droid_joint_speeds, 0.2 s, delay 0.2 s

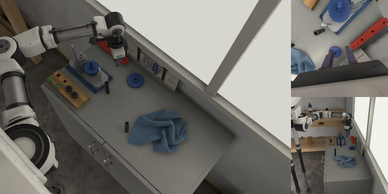R joints -71 92 87 102 -92 -92 -1, 717 171 142, 1 1 -100, 50 86 1, 37. Torso joints 658. Base. Camera 292 -293 1081, 37 25 -90, 67 -73 7

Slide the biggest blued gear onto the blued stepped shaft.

[0.16, -0.01, 0.09, -0.06, 0.03, 0.07, -0.80, 0.66, 0.002, 0.000, 0.000, 0.00]
